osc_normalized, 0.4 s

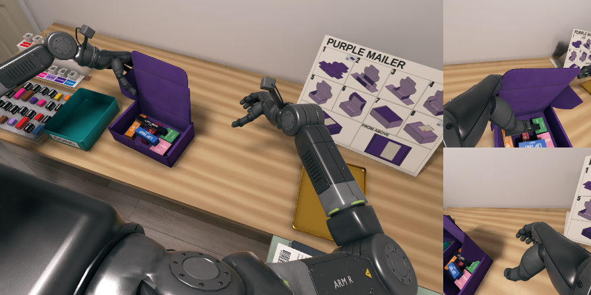R 517 -140 169, -8 73 -68, 99 1 -11, 74, tips 15 3 124, 21 92 125, 4 92 125, -13 91 122, -28 92 108. L 528 174 172, -16 -70 -69, -99 10 12, 71, tips 15 -4 124, 21 -89 125, 4 -90 125, -12 -90 122, -27 -90 109. Base. Camera 9 -253 754, 54 18 -83, 33 -94 2

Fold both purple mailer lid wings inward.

[0.029, 0.347, -0.086, 0.206, -0.130, -0.295, -0.23, 0.001, 0.030, 0.000, 0.000, -0.029, 0.000, 0.000, -0.037, 0.000, 0.000, -0.025, 0.000, 0.000, -0.040, 0.006, 0.075, 0.022, 0.019, -0.009, -0.026, -0.041, -0.10, 0.004, -0.046, 0.000, 0.000, 0.038, 0.000, 0.000, 0.026, 0.000, 0.000, 0.039, 0.000, 0.002, 0.031, 0.002, 0.000, 0.000, 0.000]
